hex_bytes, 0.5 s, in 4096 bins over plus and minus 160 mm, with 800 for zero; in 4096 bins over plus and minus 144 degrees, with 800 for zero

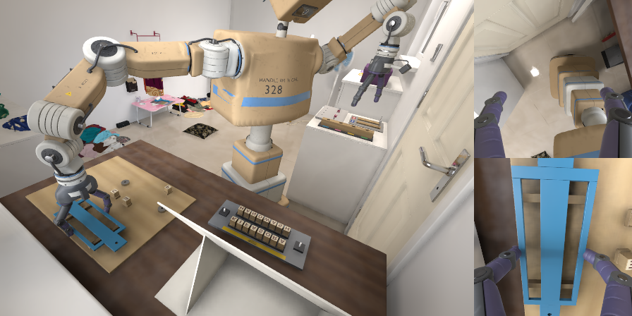R -372 520 427, 0 100 0, 53 0 85, 83, tips 0 -51 146, 0 48 147. L 490 202 775, 0 100 0, -84 0 -54, 126, tips 0 75 146, 0 -74 147. Base. Camera 1292, 5 54 84, 100 -10 0

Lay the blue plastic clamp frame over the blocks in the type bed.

6E9A2E69B8018007F975D800800800800800800800800800800800800000800800800800800800800800800
